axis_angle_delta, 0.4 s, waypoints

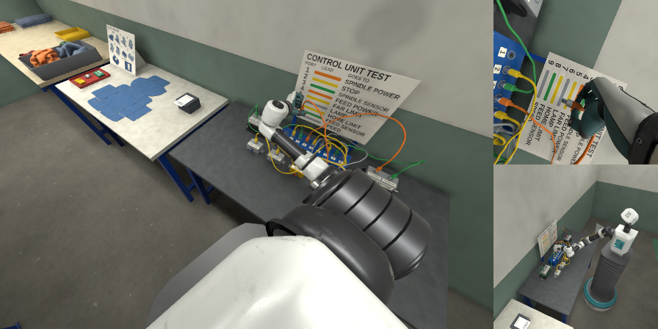R 362 -637 272, -47 -81 -35, 86 -51 0, 3, tips 18 34 106, 18 59 107, 7 46 62, -10 43 56, -22 42 51. Base. Head -39 55. Camera 49 -51 730, 44 -36 -82, -63 -77 0

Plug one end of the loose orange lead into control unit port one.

position: 0.1 -0.1 -0.1; rotation: 0.76 -0.55 -0.33 0.1; gripper: 0.0; thumb: 0.0 1.0 -0.5; index: 0.2 -1.0 -0.5; middle: 0.0 0.0 -0.1; ring: 0.0 0.1 -0.1; little: 0.0 0.0 0.0
base: 5.0 -1.0 0.1
